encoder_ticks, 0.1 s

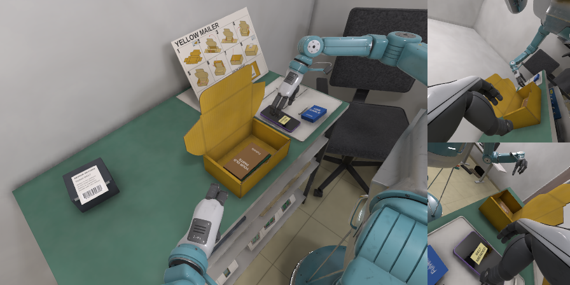R joints 92 48 -79 94 107 -65 -52, 540 -162 866, 8 0 -100, -1 100 0, 75, tips 15 2 125, 21 91 125, 4 92 125. L joints 5 41 47 121 118 -86 -43, 384 332 970, 32 -55 -77, -39 66 -64, 46, tips 15 -16 125, 22 -77 125, 4 -77 125. Torso joints 190. Base. Camera 181 507 1471, 51 -45 -73, -71 -70 -6
3098,2593,1154,3122,3270,1310,1461,75,15,2,125,21,91,125,4,92,125,2102,2510,2583,3424,3391,1066,1563,46,15,-16,125,22,-77,125,4,-77,125,190,0,0,2048

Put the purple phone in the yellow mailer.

3071,2591,1149,3117,3255,1330,1448,75,15,2,125,21,92,125,4,92,125,2103,2511,2582,3423,3390,1066,1563,46,15,-16,124,22,-77,125,4,-78,126,190,0,0,2048
